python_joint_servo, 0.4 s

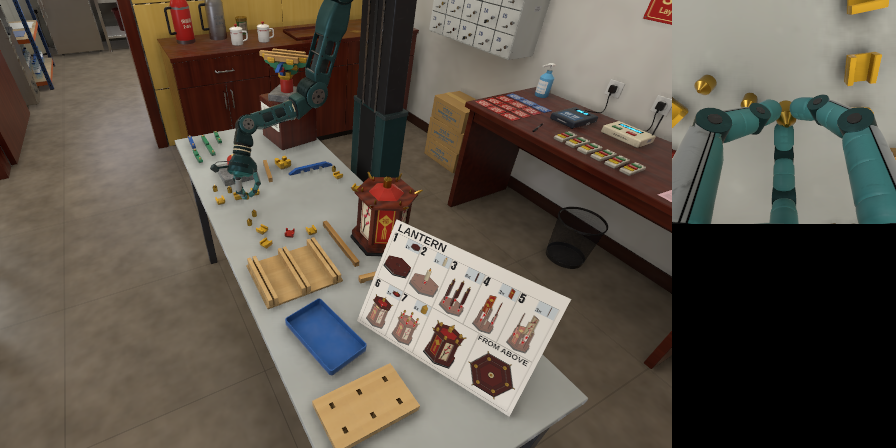R joints -4 11 72 32 -57 123, 483 78 71, 0 0 -100, -65 -76 0, 12, tips 0 -12 152, 13 8 152, -13 8 153. Torso joints 842. Base. Camera 779 1276 896, -38 -68 -62, -88 47 2
arm.servo_j([-0.074, 0.197, 1.253, 0.567, -0.991, 2.151])
arm.gripper.move(0.012)
arm.move_thumb(0.000, -0.012, 0.152)
arm.move_index(0.013, 0.008, 0.152)
arm.move_middle(-0.013, 0.008, 0.153)
torso.move(0.842)
base.move(0.000, 0.000, 0.000)

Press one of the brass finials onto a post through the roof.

arm.servo_j([-0.292, 0.088, 1.624, 0.571, -1.314, 2.161])
arm.gripper.move(0.009)
arm.move_thumb(0.000, 0.008, 0.140)
arm.move_index(-0.012, -0.006, 0.135)
arm.move_middle(0.014, -0.008, 0.132)
